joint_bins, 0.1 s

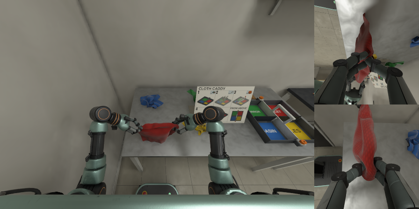R joints 4 3 120 45 -107 20, 437 -101 997, 14 63 -77, 99 -5 14, 0, tips 0 -7 147, 12 5 148, -12 5 148. L joints 4 3 121 43 -108 -151, 435 106 996, 14 -61 -78, 98 17 5, 0, tips 0 6 145, 12 -5 148, -12 -6 145. Torso joints 792. Base. Head 0 49. Camera 130 0 1551, 66 0 -75, 0 -100 0

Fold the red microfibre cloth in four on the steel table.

132 127 118 126 130 124 0 128 128 128 128 128 128 128 128 128 132 125 119 122 130 127 0 128 128 128 128 128 128 128 128 128 128 128 128 128 128 128
